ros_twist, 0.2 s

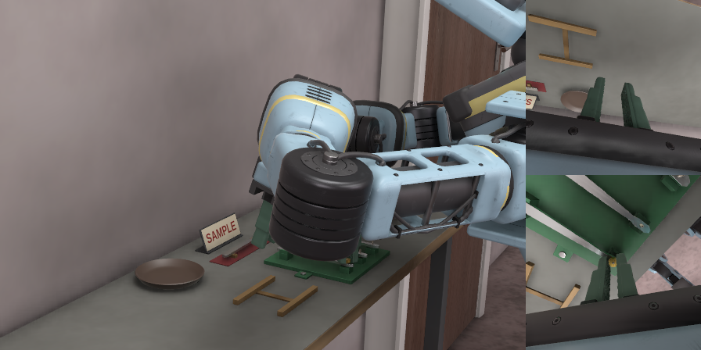R 395 55 39, 0 0 -100, -68 -73 0, 10. L 418 298 141, 29 4 -96, 0 100 4, 24. Base. Camera -168 1344 570, 48 -84 -27, -87 -50 3

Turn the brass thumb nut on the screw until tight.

right_twist: {linear: {x: 0.000, y: 0.001, z: 0.005}, angular: {x: -0.04, y: -0.01, z: -1.10}}
right_gripper: {position: 0.000}
left_twist: {linear: {x: 0.000, y: 0.000, z: 0.000}, angular: {x: 0.00, y: 0.00, z: 0.00}}
left_gripper: {position: 0.024}
cmd_vel: {linear: {x: 0.000, y: 0.000}, angular: {z: 0.00}}
